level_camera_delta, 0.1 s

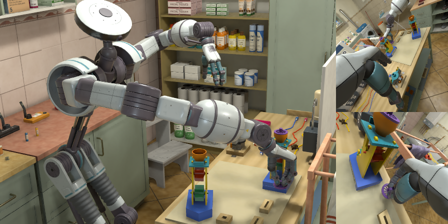R 401 840 1578, 1 100 0, 97 -1 24, 2, tips 21 43 152, 29 71 154, 6 61 153. L 188 590 2171, 0 100 -1, -39 1 92, 119, tips 21 14 152, 30 -130 154, 6 -130 154. Camera 1784, -1 33 94, 100 4 0

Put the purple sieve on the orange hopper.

R467459496501488501498t502506498i500494498m500500500 L499500499500500500500
